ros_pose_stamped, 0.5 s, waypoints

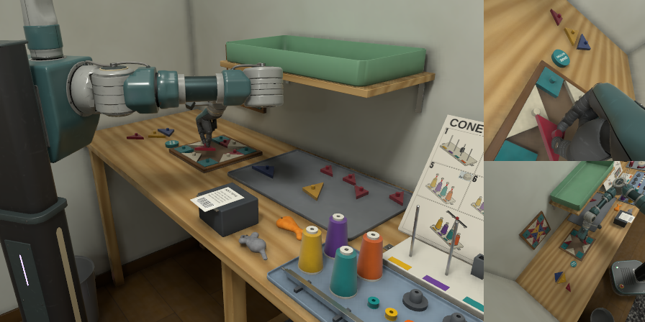R 518 -200 68, 1 0 -100, 66 75 0, 1, tips 15 34 124, 16 57 125, 7 44 64, -10 41 57, -22 41 52. Base. Camera -732 -727 558, 88 28 -39, 29 -96 -3
pose: {position: {x: 0.5179, y: -0.1996, z: 0.0685}, orientation: {x: 0.351, y: 0.936, z: -0.001, w: 0.004}}
gripper: {position: 0.0012}
thumb: {thumb_x: 0.0151, thumb_y: 0.0342, thumb_z: 0.1241}
index: {index_x: 0.0160, index_y: 0.0567, index_z: 0.1251}
middle: {middle_x: 0.0068, middle_y: 0.0441, middle_z: 0.0636}
ring: {ring_x: -0.0097, ring_y: 0.0408, ring_z: 0.0570}
little: {little_x: -0.0217, little_y: 0.0414, little_z: 0.0516}
base: {forward: 0.0000, left: 0.0000, turn_left: 0.000}

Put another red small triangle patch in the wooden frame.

pose: {position: {x: 0.5508, y: -0.1374, z: 0.0618}, orientation: {x: 0.371, y: 0.929, z: 0.001, w: 0.006}}
gripper: {position: 0.0008}
thumb: {thumb_x: 0.0161, thumb_y: 0.0424, thumb_z: 0.1215}
index: {index_x: 0.0170, index_y: 0.0487, index_z: 0.1223}
middle: {middle_x: 0.0068, middle_y: 0.0451, middle_z: 0.0624}
ring: {ring_x: -0.0107, ring_y: 0.0434, ring_z: 0.0554}
little: {little_x: -0.0214, little_y: 0.0415, little_z: 0.0512}
base: {forward: -0.0002, left: 0.0000, turn_left: 0.000}
